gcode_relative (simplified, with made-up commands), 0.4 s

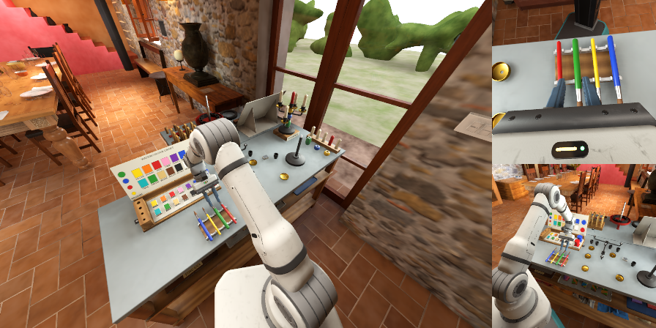R 468 221 80, -55 -32 -77, -50 87 -1, 30. Base. Camera 5 138 745, 72 -11 -68, -15 -99 0

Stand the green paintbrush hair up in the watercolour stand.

G91 G1 X-10.0 Y-0.8 Z-11.2 A-1.7 B3.2 C0.0 S29.5
